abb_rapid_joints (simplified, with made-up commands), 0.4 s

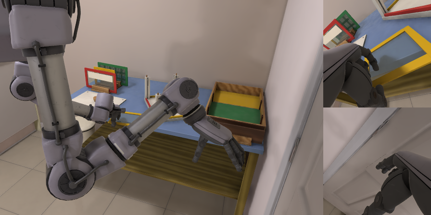R joints -5 12 127 158 92 -149, 420 -296 225, -2 -20 -98, 80 -59 11, 96, tips 15 -12 123, 26 105 124, 5 106 125, -16 106 122, -40 102 103. L joints -22 -1 84 -53 -52 94, 289 365 4, 5 11 -99, -44 -89 -13, 18, tips 16 -23 109, 23 -70 110, 5 -43 74, -11 -40 66, -27 -38 59. Torso joints 706. Base. Camera 46 -731 673, 37 81 -46, 92 -40 4
T_ROB_R: MoveAbsJ [-5.0,11.5,126.6,158.2,91.8,-148.7], v10, fine, tool0;
T_ROB_R: g_MoveTo 96.0;
T_ROB_R: Set_thumb [15.0,-12.1,123.1];
T_ROB_R: Set_index [25.9,105.4,124.4];
T_ROB_R: Set_middle [5.0,106.3,125.3];
T_ROB_R: Set_ring [-16.1,106.2,121.7];
T_ROB_R: Set_little [-39.7,102.0,103.2];
T_ROB_L: MoveAbsJ [-22.3,-0.7,84.0,-53.0,-52.3,93.5], v10, fine, tool0;
T_ROB_L: g_MoveTo 18.2;
T_ROB_L: Set_thumb [15.6,-23.3,108.5];
T_ROB_L: Set_index [23.0,-69.7,110.0];
T_ROB_L: Set_middle [5.0,-43.4,74.0];
T_ROB_L: Set_ring [-11.3,-40.1,65.7];
T_ROB_L: Set_little [-27.0,-37.6,59.2];
Set_torso [705.6];
Set_base [0.0,0.0,0.0];

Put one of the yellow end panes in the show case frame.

T_ROB_R: MoveAbsJ [-4.9,11.6,126.6,158.3,91.8,-148.7], v10, fine, tool0;
T_ROB_L: MoveAbsJ [-24.7,-3.0,92.7,-51.6,-56.1,87.3], v100, fine, tool0;
T_ROB_L: g_MoveTo 18.0;
T_ROB_L: Set_thumb [15.5,-23.6,108.6];
T_ROB_L: Set_index [23.0,-69.8,109.9];
T_ROB_L: Set_middle [5.0,-43.6,73.8];
T_ROB_L: Set_ring [-11.5,-40.1,65.4];
T_ROB_L: Set_little [-27.3,-37.6,58.4];
